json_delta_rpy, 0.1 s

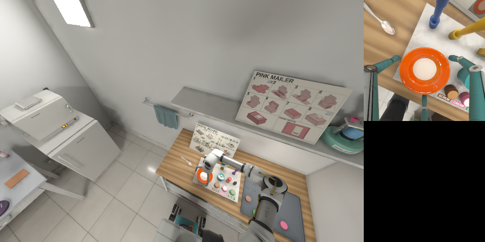R 459 -29 54, 0 1 -100, -9 -100 -1, 152, tips 0 -82 200, 71 41 199, -71 41 200. Base. Camera 55 22 1165, 62 25 -74, 36 -93 0

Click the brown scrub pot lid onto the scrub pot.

{"arm": {"position": {"x": -3.0, "y": -6.6, "z": 8.8}, "rotation": {"roll": 0.0, "pitch": 0.1, "yaw": -1.5}, "grip": 0.83, "thumb": {"thumb_x": 0.0, "thumb_y": 5.2, "thumb_z": 0.1}, "index": {"index_x": -4.8, "index_y": -2.8, "index_z": 0.1}, "middle": {"middle_x": 4.0, "middle_y": -2.0, "middle_z": 0.1}}}
